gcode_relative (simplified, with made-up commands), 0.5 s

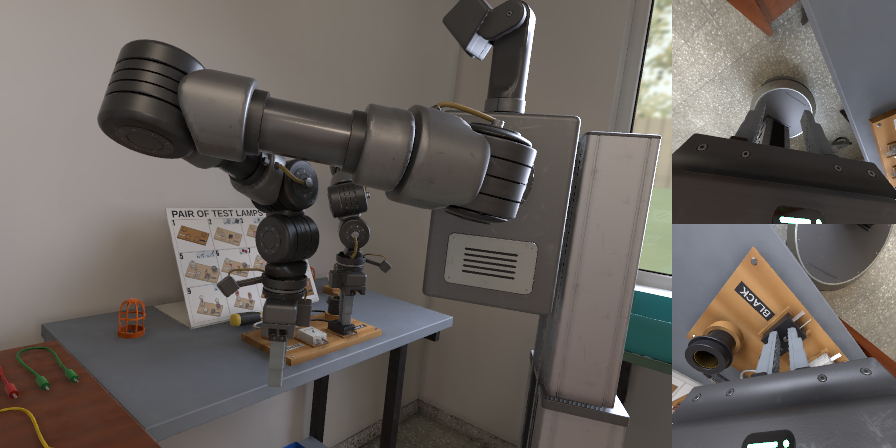R 342 -175 51, 0 0 -100, -58 81 0, 13. L 336 213 83, 0 0 -100, 35 -94 0, 50. Base. Camera 62 834 403, 30 -95 -12, -95 -31 9

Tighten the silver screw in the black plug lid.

T1 G91 G1 X2.7 Y-0.5 Z-0.4 A0.0 B0.0 C46.2 S13.0
